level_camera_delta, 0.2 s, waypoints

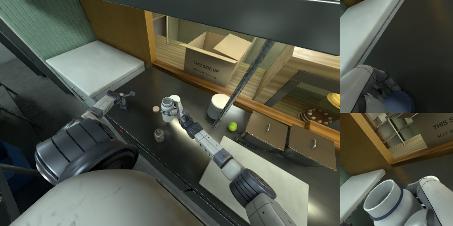R -29 501 398, -89 31 35, 37 -1 93, 48, tips 16 16 123, 22 77 124, 5 79 125, -11 84 121, -27 88 109. L -325 635 522, -1 100 0, 33 0 -94, 51, tips 16 -14 125, 21 -79 125, 4 -81 125, -12 -75 121, -27 -76 109. Head 37 54. Camera 650, 0 81 58, 100 0 0

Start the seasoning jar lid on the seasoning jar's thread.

R503500501500500500485t504556475i499467490m500480493r501489498l500498501 L504481498500500500485t501482498i500510499m500507499r500502500l500500500
